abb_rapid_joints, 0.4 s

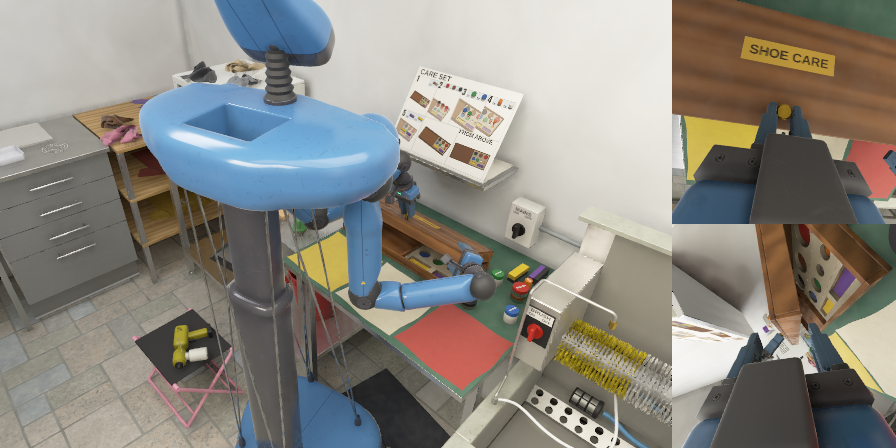R joints 66 -6 113 77 -105 34, 379 -369 1021, 78 55 -29, -42 12 -90, 68. L joints -43 32 93 -8 -110 23, 506 -135 1041, 27 -9 -96, -27 -96 1, 21. Torso joints 722. Base. Camera -844 -687 1949, 70 44 -56, 53 -85 0
T_ROB_R: MoveAbsJ [65.6,-6.0,113.1,76.8,-104.9,34.3], vmax, fine, tool0;
T_ROB_R: g_MoveTo 67.5;
T_ROB_L: MoveAbsJ [-42.6,32.1,93.0,-7.6,-110.4,23.2], vmax, fine, tool0;
T_ROB_L: g_MoveTo 21.5;
Set_torso [721.8];
Set_base [0.0,0.0,0.0];

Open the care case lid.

T_ROB_R: MoveAbsJ [65.0,-5.9,110.9,76.7,-104.1,31.8], vmax, fine, tool0;
T_ROB_L: MoveAbsJ [-42.6,32.0,93.3,-7.8,-110.6,23.1], vmax, fine, tool0;
T_ROB_L: g_MoveTo 16.8;
Set_base [0.1,0.0,0.0];
